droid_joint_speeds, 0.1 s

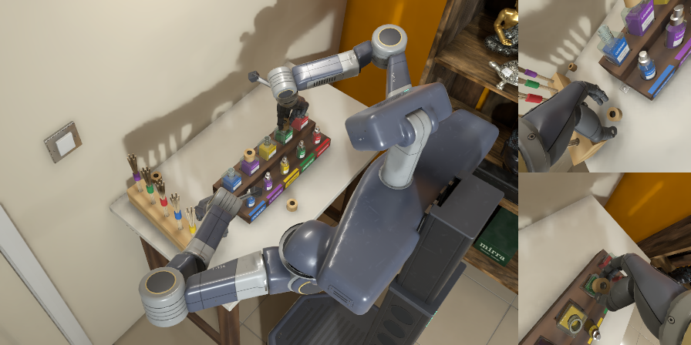R joints 41 101 -98 96 83 -98 136, 478 -229 136, -3 22 -98, 14 -97 -22, 27, tips 16 25 124, 24 67 125, 7 67 125, -10 42 56, -22 42 51. L joints 50 87 -108 116 54 -57 58, 425 132 50, -13 5 -99, -93 35 14, 55, tips 15 -12 125, 24 -82 126, 6 -82 125, -10 -40 66, -21 -39 59. Torso joints 533. Base. Camera -169 692 1382, 38 -47 -80, -77 -64 1

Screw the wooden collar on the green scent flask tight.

[0.00, 0.00, 0.00, 0.00, 0.00, 0.00, 0.00, 0.87, 0.015, -0.044, 0.019, -0.002, 0.023, 0.006, -0.006, 0.025, 0.008, 0.000, 0.000, 0.000, 0.000, 0.000, 0.000, 0.00, 0.00, 0.00, 0.00, 0.00, 0.00, 0.00, 0.42, 0.000, 0.000, 0.000, 0.000, 0.000, 0.000, 0.000, 0.000, 0.000, 0.000, 0.000, 0.000, 0.000, 0.000, 0.000, 0.000, 0.000, 0.000, 0.00]
